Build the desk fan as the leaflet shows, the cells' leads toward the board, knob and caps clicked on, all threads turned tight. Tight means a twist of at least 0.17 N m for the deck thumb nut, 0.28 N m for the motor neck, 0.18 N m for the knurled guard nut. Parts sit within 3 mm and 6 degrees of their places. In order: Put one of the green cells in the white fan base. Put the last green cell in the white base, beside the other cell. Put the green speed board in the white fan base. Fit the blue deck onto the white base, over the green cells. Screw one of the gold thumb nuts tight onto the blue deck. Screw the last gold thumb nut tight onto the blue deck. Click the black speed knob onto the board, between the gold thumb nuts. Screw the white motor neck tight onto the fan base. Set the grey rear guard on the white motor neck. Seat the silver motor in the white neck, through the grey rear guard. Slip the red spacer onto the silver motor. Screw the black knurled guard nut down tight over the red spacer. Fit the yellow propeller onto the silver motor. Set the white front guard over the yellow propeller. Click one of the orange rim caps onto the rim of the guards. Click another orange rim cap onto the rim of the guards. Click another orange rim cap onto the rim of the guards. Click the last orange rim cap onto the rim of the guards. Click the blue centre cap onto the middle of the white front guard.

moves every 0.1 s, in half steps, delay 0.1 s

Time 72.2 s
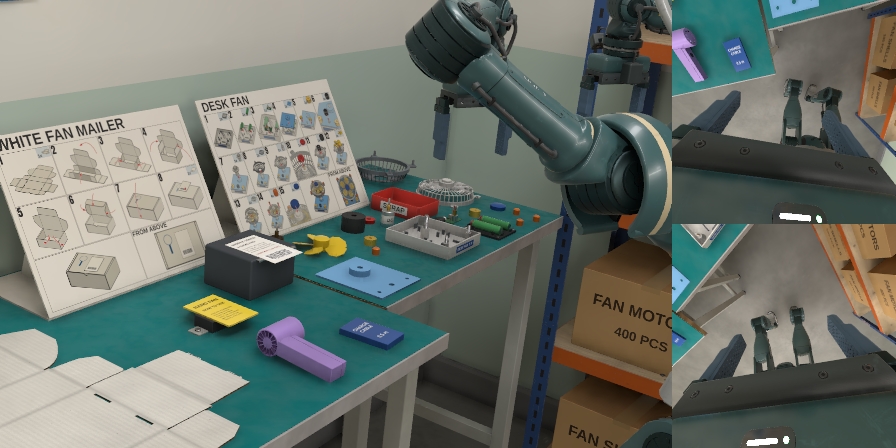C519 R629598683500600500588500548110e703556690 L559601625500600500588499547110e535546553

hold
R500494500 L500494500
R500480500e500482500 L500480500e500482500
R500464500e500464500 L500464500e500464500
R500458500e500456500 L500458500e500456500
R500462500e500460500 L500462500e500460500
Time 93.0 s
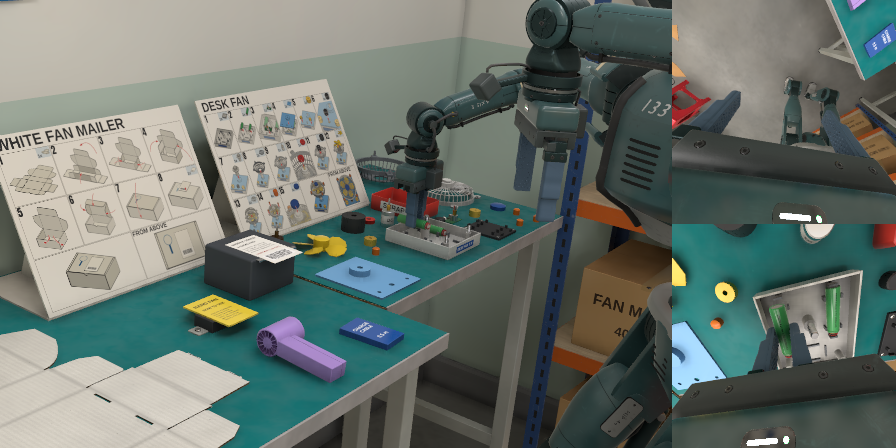C519 R549663717500600501559500581017e618582733 L563591533500600501497499600110e617536480

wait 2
R502502498
R503506495
R503508497
R500508500
R500510500
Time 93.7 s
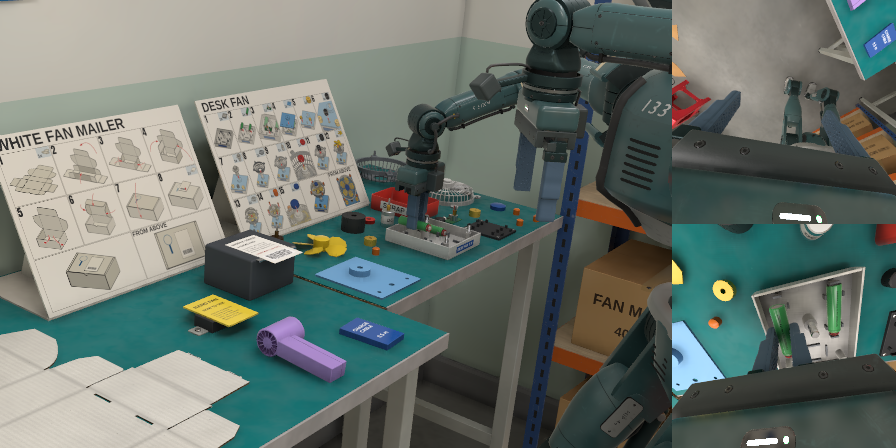C519 R550664716500600501559500580017e618582733 L563591533500600501497499600110e617536480

R500510500
R500510500
R500508500
R500508500
R500510500
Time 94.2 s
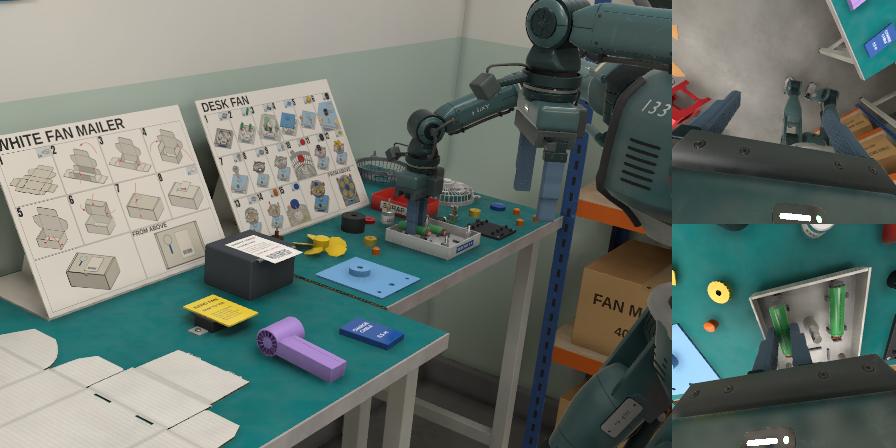C519 R550667717500600501560500580017e617582733 L563591533500600501497499600110e617536480

R500510500
R500508500
R500508500
R500510500
R500510500
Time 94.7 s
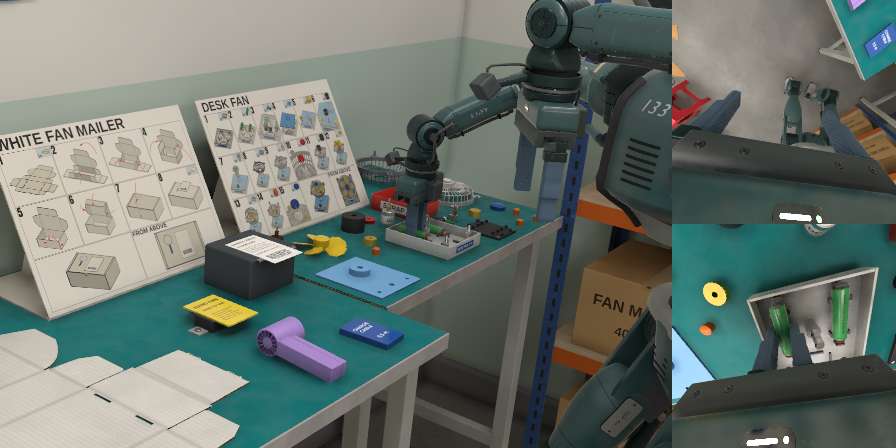C519 R550669717500600501559500580017e617583732 L563591533500600501497499600110e617536480

R500506500
R500506500
R500506500
R500500500
hold
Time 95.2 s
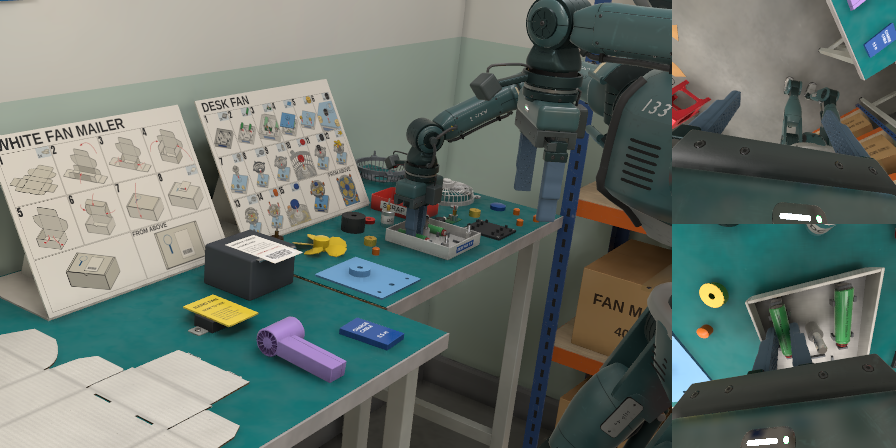C519 R550671717499600501560500580017e616583732 L563591533500600501497499600110e617536480

hold
hold
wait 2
R500500500500500500510
R500500500500500500509
hold
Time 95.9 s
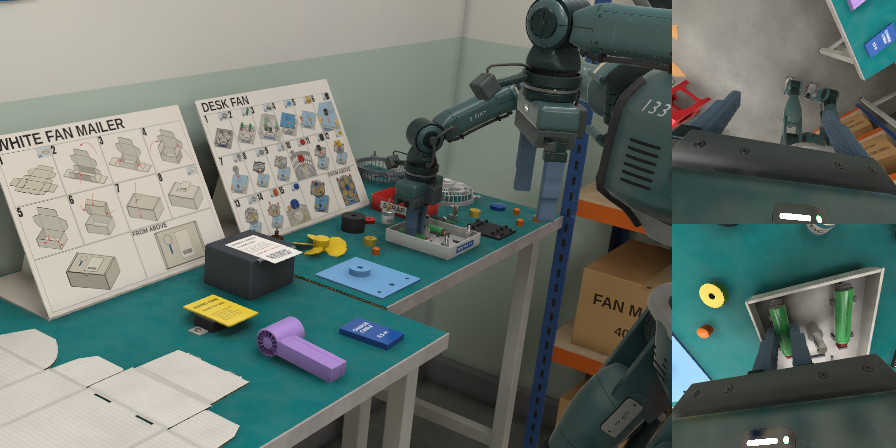C519 R550671717499600501560500580025e616583732 L563591533500600501497499600110e617536480

hold
R500496500
R500474500
R500444500
R500410502498504500500
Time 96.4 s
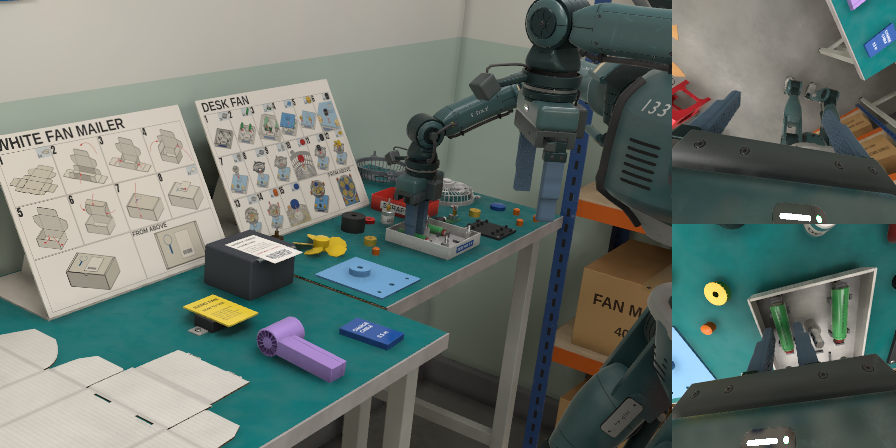C519 R550665717499600501560500580026e618582733 L563591533500600501497499600110e617536480

R503388505498508498500
R510386516500510498500
R515400531500510498500
R524438552500508498500
R532480569500506498500
